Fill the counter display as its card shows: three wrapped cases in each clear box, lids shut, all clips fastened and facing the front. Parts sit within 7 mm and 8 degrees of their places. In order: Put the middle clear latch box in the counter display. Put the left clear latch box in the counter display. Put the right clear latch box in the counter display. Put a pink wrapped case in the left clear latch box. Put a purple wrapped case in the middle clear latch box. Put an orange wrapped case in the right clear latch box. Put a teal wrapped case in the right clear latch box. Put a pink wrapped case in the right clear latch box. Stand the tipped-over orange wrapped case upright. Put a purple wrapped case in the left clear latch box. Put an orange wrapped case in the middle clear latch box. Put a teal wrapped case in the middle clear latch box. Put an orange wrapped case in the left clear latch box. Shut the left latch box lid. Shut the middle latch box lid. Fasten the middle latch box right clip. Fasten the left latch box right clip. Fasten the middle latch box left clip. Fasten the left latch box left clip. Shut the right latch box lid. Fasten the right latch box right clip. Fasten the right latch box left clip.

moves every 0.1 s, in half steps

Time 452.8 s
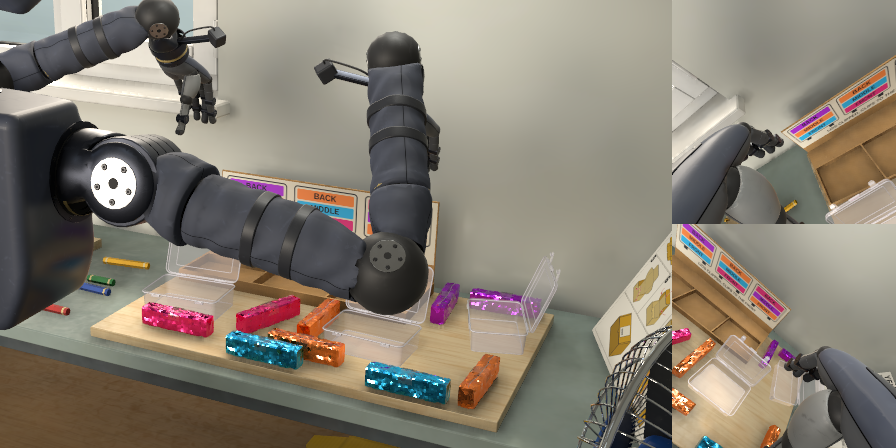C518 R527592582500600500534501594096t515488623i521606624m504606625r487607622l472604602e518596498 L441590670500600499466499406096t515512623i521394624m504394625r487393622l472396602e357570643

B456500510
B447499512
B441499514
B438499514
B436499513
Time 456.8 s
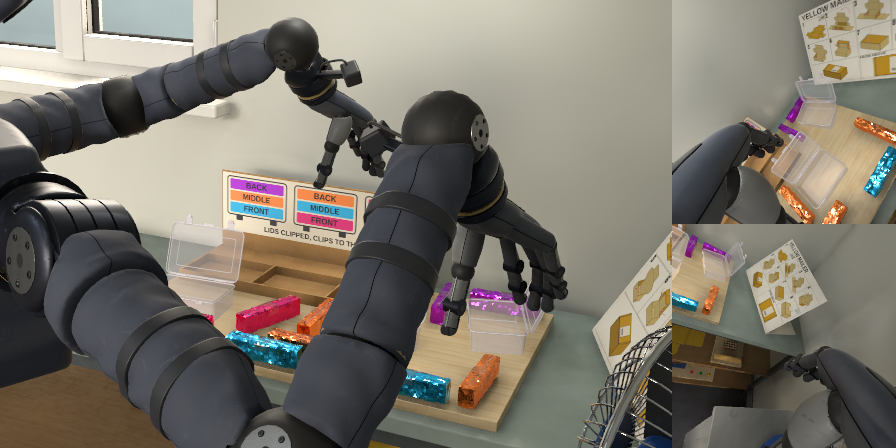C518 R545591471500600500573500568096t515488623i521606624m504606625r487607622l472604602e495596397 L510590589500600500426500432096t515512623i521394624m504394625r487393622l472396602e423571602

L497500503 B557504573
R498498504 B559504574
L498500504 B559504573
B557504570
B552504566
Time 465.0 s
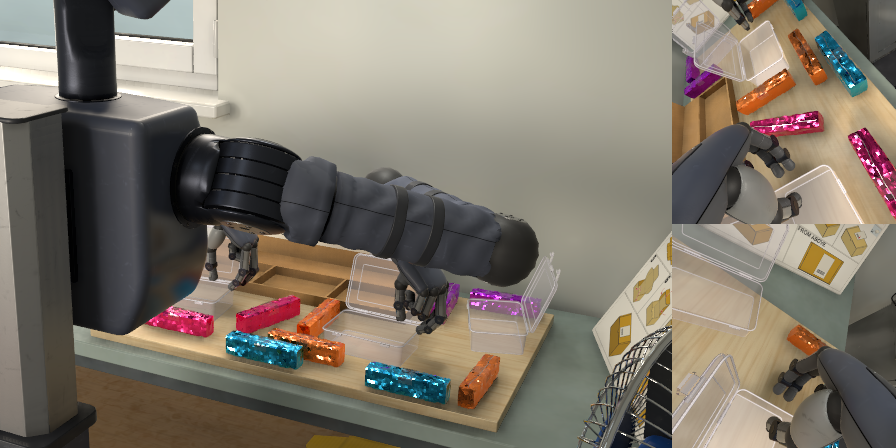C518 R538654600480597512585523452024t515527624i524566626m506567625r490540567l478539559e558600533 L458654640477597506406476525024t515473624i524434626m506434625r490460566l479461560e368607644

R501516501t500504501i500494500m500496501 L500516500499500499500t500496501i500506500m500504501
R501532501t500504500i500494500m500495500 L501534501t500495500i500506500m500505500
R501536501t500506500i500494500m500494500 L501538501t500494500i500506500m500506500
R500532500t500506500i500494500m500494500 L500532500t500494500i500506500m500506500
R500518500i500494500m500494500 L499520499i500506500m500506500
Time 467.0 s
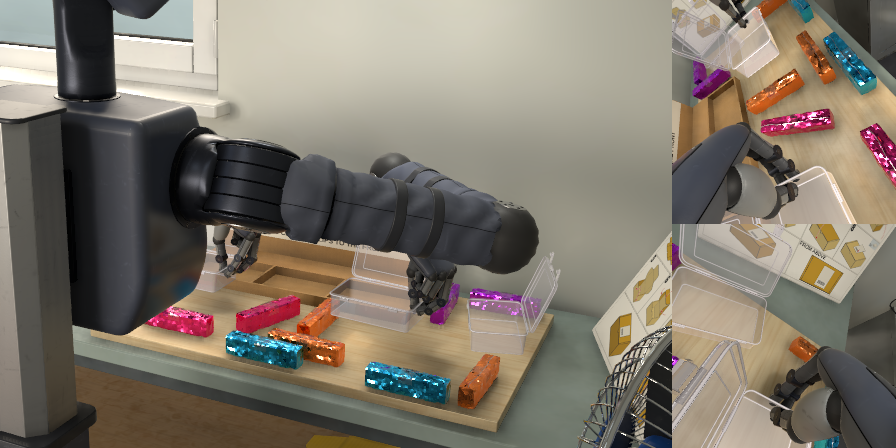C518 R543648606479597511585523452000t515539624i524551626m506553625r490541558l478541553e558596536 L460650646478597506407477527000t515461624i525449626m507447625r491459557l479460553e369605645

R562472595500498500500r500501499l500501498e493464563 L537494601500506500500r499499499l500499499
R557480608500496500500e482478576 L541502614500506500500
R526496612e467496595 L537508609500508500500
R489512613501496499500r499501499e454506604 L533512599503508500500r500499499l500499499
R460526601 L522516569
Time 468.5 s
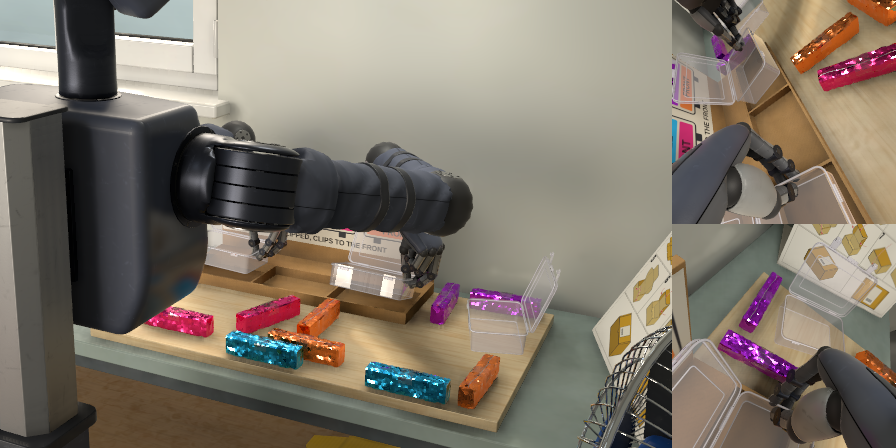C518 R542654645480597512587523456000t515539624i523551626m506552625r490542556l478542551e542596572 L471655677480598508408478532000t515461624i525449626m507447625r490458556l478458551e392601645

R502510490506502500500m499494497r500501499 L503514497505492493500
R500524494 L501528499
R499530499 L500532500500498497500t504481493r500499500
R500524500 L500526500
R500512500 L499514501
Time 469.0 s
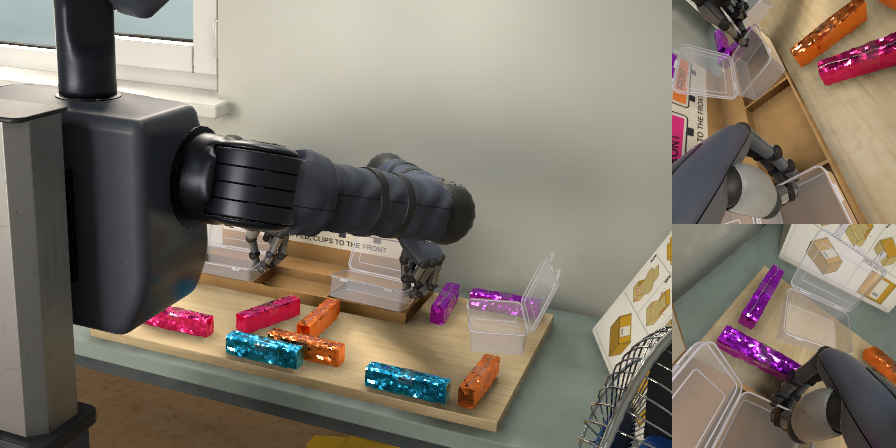C518 R542658645480597514586524456000t514538624i523551625m506552624r490543556l478542551e543599570 L472661677483598509406481528000t516461624i525449626m507447625r490457556l478458551e390605644

hold
R501512499
hold
hold
hold
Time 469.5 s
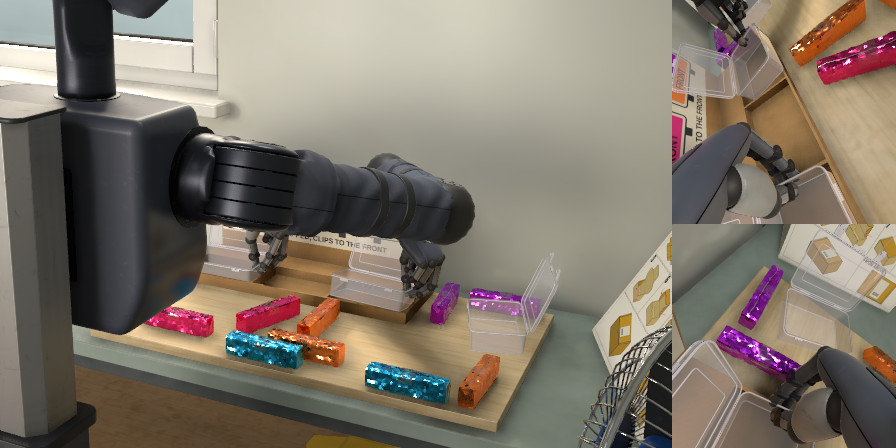C518 R543659645480597515586525456000t514538624i523551625m506552624r490543556l478542551e543599570 L472661677483598509406481529000t516461624i525449626m507447625r490457556l478458551e390605644

hold
L503500503
Rt504520492m500495498
hold
hold
R499500499501500499500
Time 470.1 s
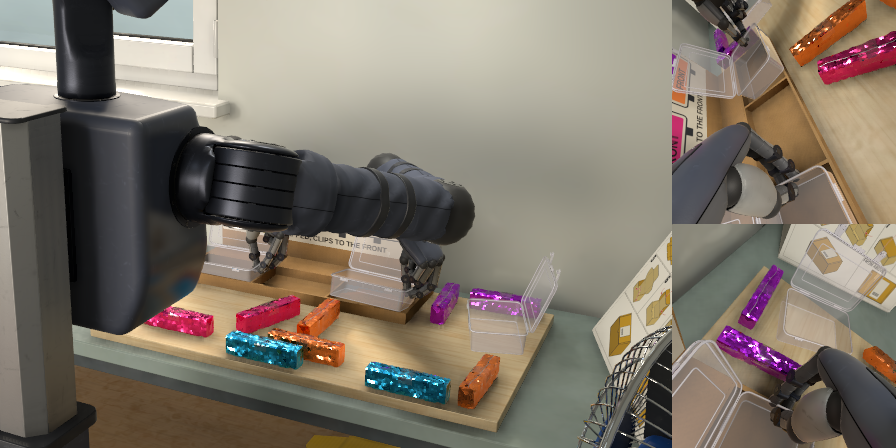C518 R542658645480597515586525456000t514538624i523551625m506552624r490543556l478542551e543599570 L472661677483598509406481529000t516461624i525449626m507447625r490457556l478458551e390605644

R500490500504500496500
R500484503515500489500e513490485
R498478504525502483500
R499482501523502484500
R500490500518500490500
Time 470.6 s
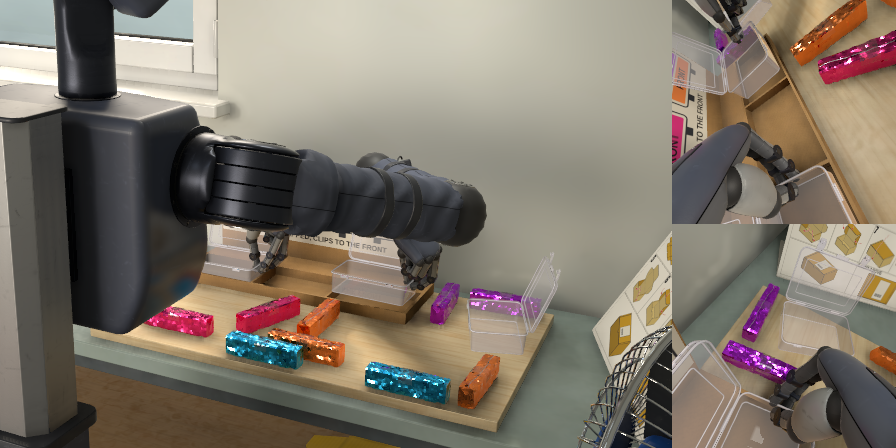C518 R543654646491595530589521459000t515539624i523551626m506553625r490543556l478542551e546598566 L472661677483598509406481529000t516461624i525449626m507447625r490457556l478458551e390605644

hold
R499500501
hold
hold
hold
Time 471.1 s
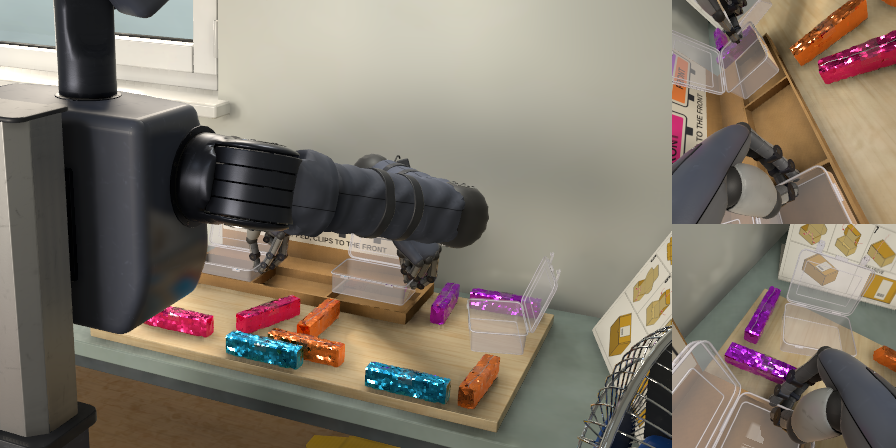C518 R543654646492594532589521459000t515539624i523551626m506553625r490543556l478542551e547598565 L472661677483598509406481529000t516461624i525449626m507447625r490457556l478458551e390605644

hold
R499508496504502496500 L500502500t502490497i498505498m499504498
R497518494507506493500 Lt499500500i500501500m500501500
R497528494 L499498499t500501500i500498500m500498500
R499528499 L499494499t500502500i500497500m500497500
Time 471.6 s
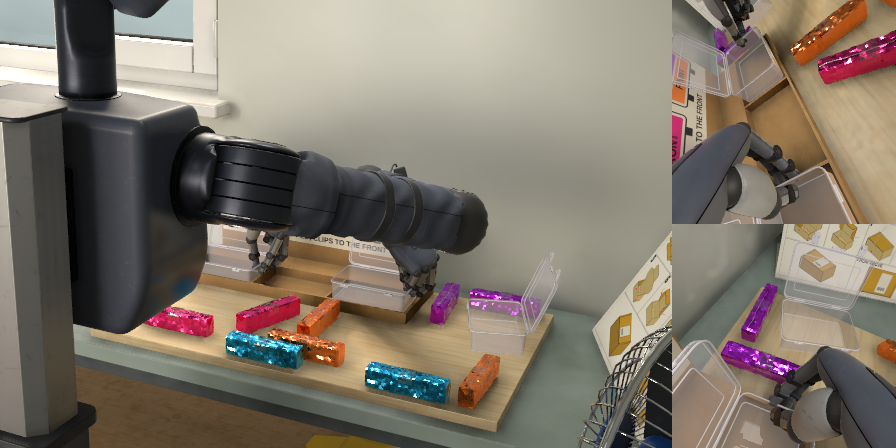C518 R543658645496593535588520458000t515539624i523551626m506553625r490543556l478542551e547600564 L472661677483598509406481529001t515463625i525448626m507446626r490457556l478458551e390605644

R500518500 L500480500t501503500i500496500m500496500
L500462500t500507500i500489500m500493500r500501502l500501501
L490448498499502499500t500515500i500483500m500485500r500502504l500501503
L475446493497502497500t500517500i500480500m500482500r500501503l500501503
R500498500501500499500 L438460486495506491500i499486500r500501506l501501506
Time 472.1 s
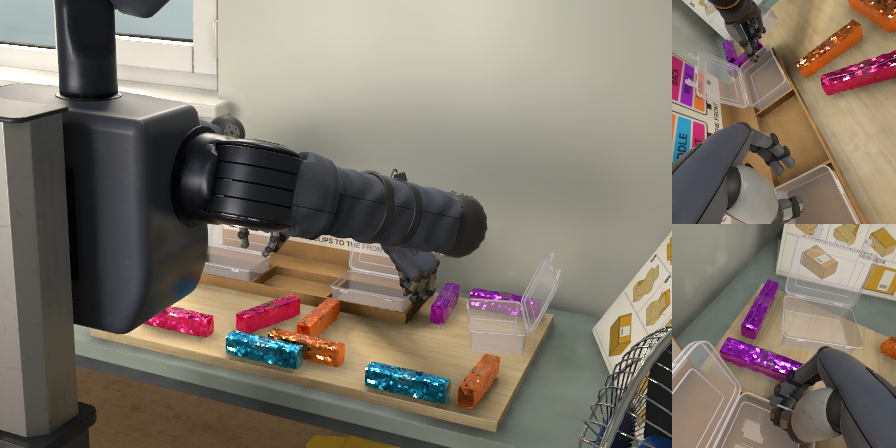C518 R543660645496593535588520458000t515539624i523551626m506553625r490543556l478542551e547601564 L468650676485599508406483530036t515479625i525427626m507428625r490459560l478460554e386602646

L403476480491510484500r500501505e382510501
L385488477490512482500r500501505l501501504
R497498500 L389492476490512482500
L419496482491508487500r500500502
L451498488493506493500t499500500l500500501
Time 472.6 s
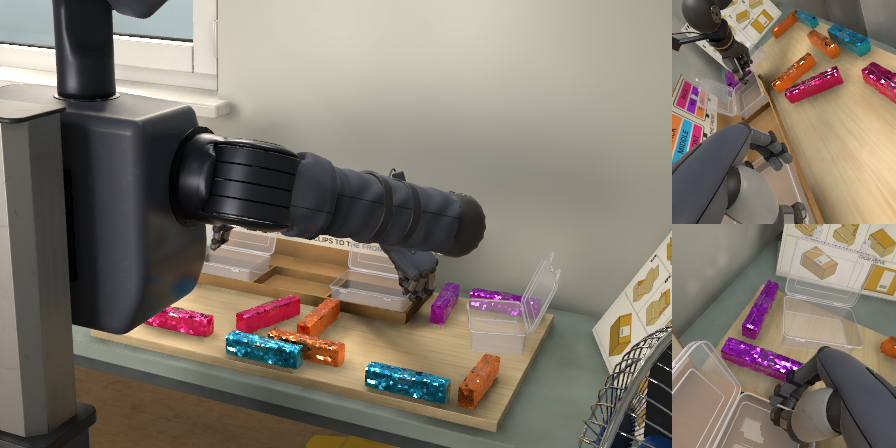C518 R542660646497593536589519458000t515539624i523551626m506553625r490543556l478542551e547601564 L443647671500600501408499539044t516483625i524424626m507424626r490460566l479461559e356605643

L479500495
hold
hold
hold
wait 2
L499498499
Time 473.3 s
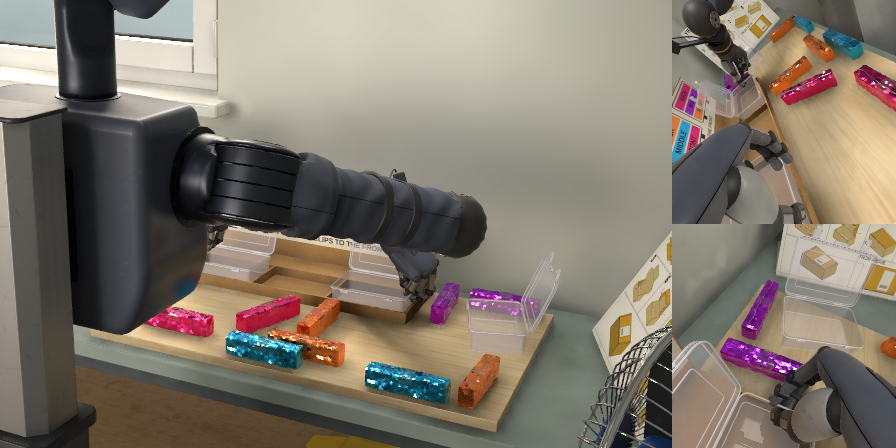C518 R543660645497593536588519458000t515539624i523551626m506553625r490543556l478542551e547601564 L441647670500600500408500540044t515483625i524423626m507424626r490460566l479461560e354606642

hold
L499500499
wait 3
R500500500t502510496i499495498m500497499
Rt500499500i500499500m500499500
Rt500499500i500502500m500502500
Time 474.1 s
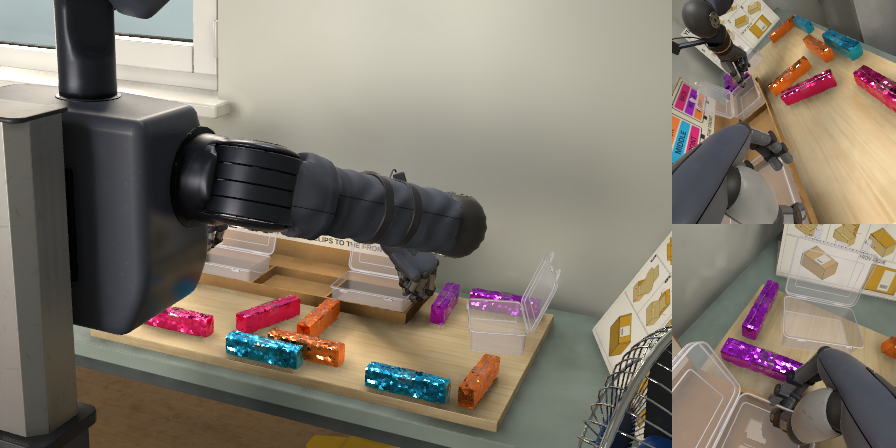C518 R543660646497593536588519458001t514537624i524552626m506553625r490543556l478542551e547601564 L441647670500600500408500540044t515483625i524423626m507424626r490460566l479461560e354606642

R499494499t500498500i500503500m500503500
R499478499t500497500i500506501m500505500
R501462499t500493500i500511500m500508500r500499502l500499501e507480499
R506450495496498498500t501492500i500513500m500510500r500498506l501498505e508472500
R513450488492494494500i500509499r500499504l500499504e510470499
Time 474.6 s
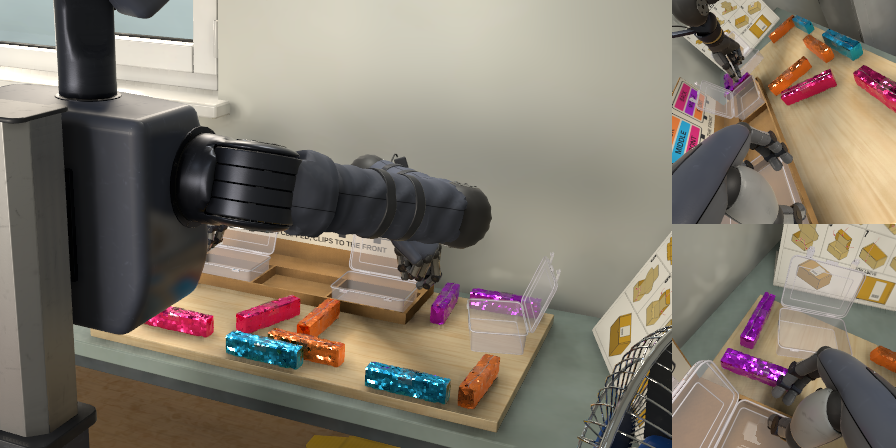C518 R544651645497594534589518458019t515529624i524564626m506563625r490541559l478540553e548598564 L441647670500600500408500540044t515483625i524423626m507424626r490460566l479461560e354606642

R531466475481488485500r500497504l501498504
R550486460469482474500r500499505l500499504
R563498448461478465500l501499504
R568504441458476460500
R564510442462480461500r500500502e511486485
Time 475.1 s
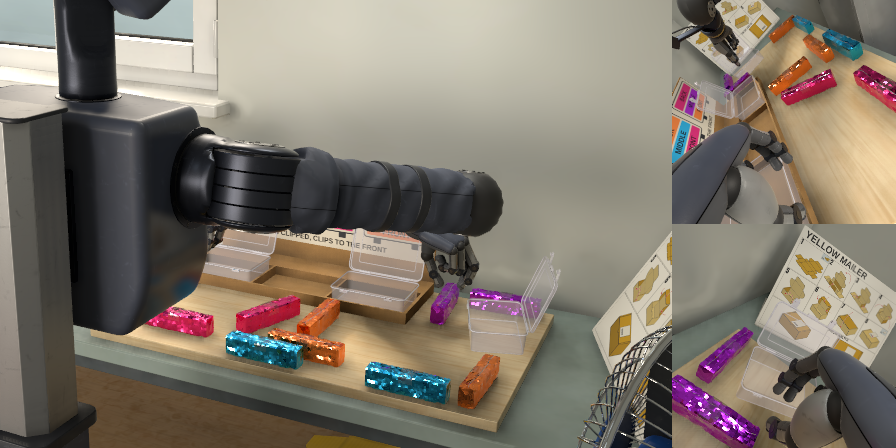C518 R560649631522598504595480476023t515527624i524566625m506566625r490540565l479539559e551592561 L441647670500600500408500540044t515483625i524423626m507424626r490460566l479461560e354606642

R553518452469486466500r500500501l500500501
R533526470481492476500
R516530485492496488500 L500500500
R504520496
hold
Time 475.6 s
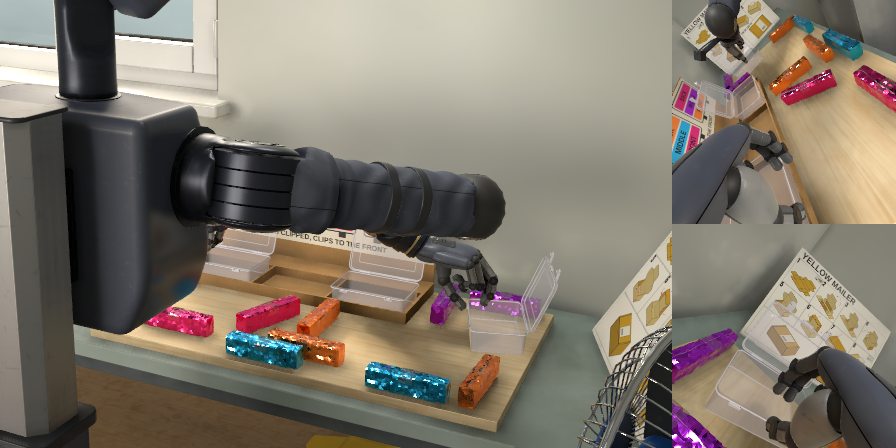C518 R567655624536593494592464485024t515527624i524566625m506566625r490540566l478539560e552593559 L441647670500600500408500540044t515483625i524423626m507424626r490460566l479461560e354606642

hold
R500498500
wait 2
R500518500t500505500i500495500m500496500
R499536499499502499500
R499538499t500505500i500495500m500496500
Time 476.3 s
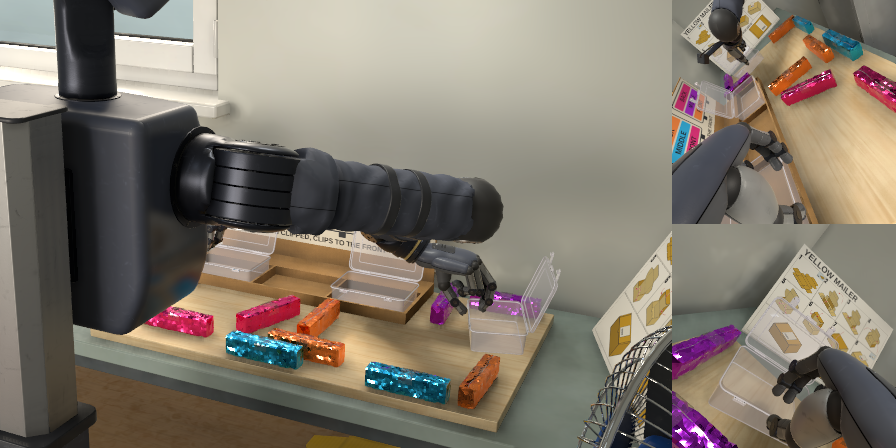C518 R567658624536593494592464485017t515531624i524563626m506563625r490540566l478539560e551595560 L441647670500600500408500540044t515483625i524423626m507424626r490460566l479461560e354606642

R500530500t500504500i500494500m500496500
R500518500t500504500i500495500m500496500
Rt500504500i500494500m500496500
Rt500504500i500494500m500496500
Rt500504500i500494500m500496500
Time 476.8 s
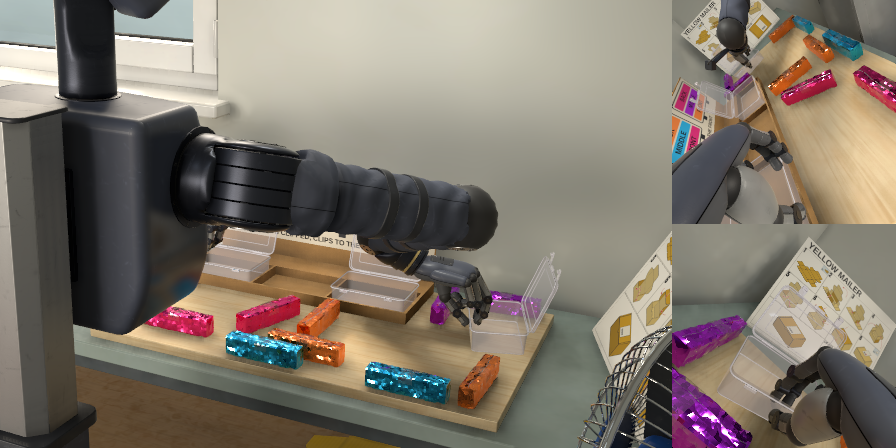C518 R566663624536593494592463484005t515536624i524555626m506557625r490540566l478539560e550598561 L441647670500600500408500540044t515483625i524423626m507424626r490460566l479461560e354606642

Rt500505500m500495500
Rt499500500i500498499m500495500
Rt500502499i499497499m500499500
Rt501509497i498494498m500498498r500500499l500500499
Rt502517494i498491497m500495496r500500497l501500497
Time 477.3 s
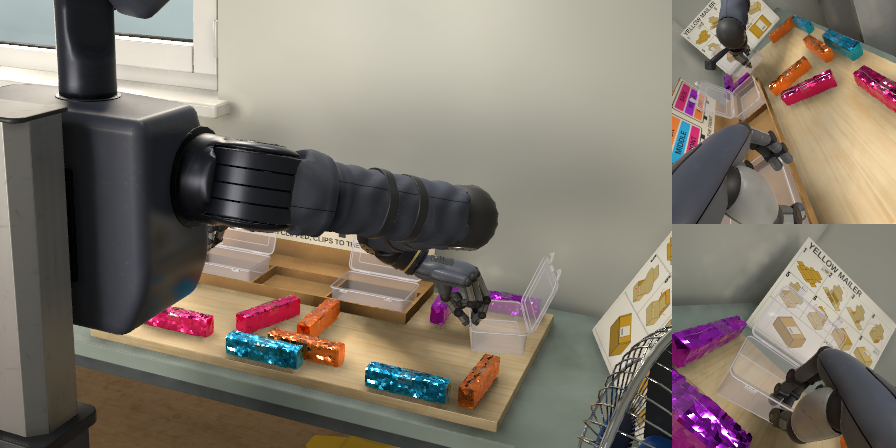C518 R566663624536593494592463484000t515538625i524552626m506554625r490540565l478539559e550598561 L441647670500600500408500540044t515483625i524423626m507424626r490460566l479461560e354606642

R500496500t502521492i497489496m499492496
R500482500r500500497l501501497
R500462500t502519493m499492496r500500497l501501497e509476495
R499438499e512462495
R499418499r500500497l500500498
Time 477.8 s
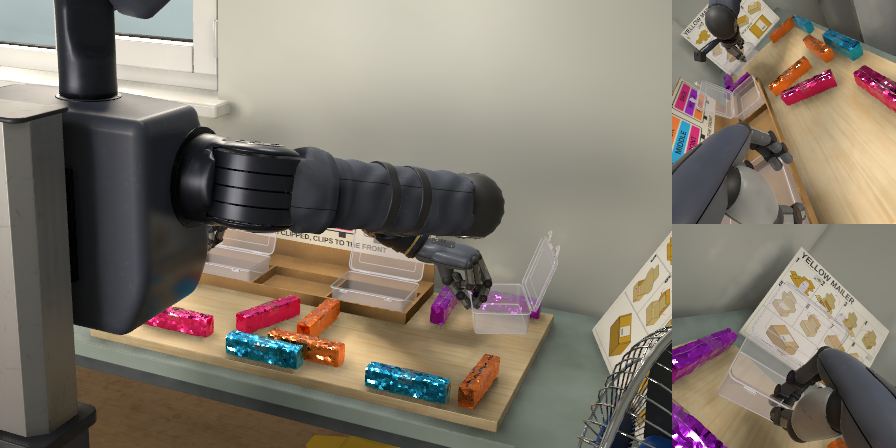C518 R566653624536593494592463484000t515539624i523551626m506553625r490540561l479540554e551593560 L441647670500600500408500540044t515483625i524423626m507424626r490460566l479461560e354606642

R491416502500496500500r500501497l500500498
R480424507500490500500
R448440520500478500500
R416454533500464500500r500501498l500501499e495476515
R395460542500454500500e489474526
